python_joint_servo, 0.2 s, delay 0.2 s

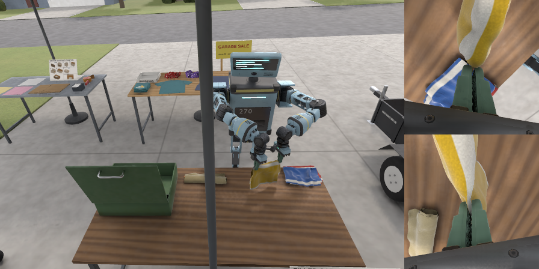R joints 106 0 -114 53 -73 79 115, 563 -31 224, 3 -9 -100, 91 42 -1, 3. L joints 108 26 -108 88 -81 77 -8, 494 130 224, 0 1 -100, -92 -38 0, 2. Torso joints 515. Base. Camera 1723 -274 1265, -83 -6 -56, -4 100 -5
right.servo_j([1.858, -0.003, -1.984, 0.931, -1.281, 1.379, 2.016])
right.gripper.move(0.003)
left.servo_j([1.877, 0.452, -1.884, 1.529, -1.410, 1.347, -0.141])
left.gripper.move(0.002)
torso.move(0.515)
base.move(0.000, 0.000, 0.000)

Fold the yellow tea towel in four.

right.servo_j([1.855, -0.028, -1.989, 0.868, -1.255, 1.407, 2.188])
right.gripper.move(0.000)
left.servo_j([1.848, 0.404, -1.855, 1.331, -1.395, 1.387, -0.494])
left.gripper.move(0.000)
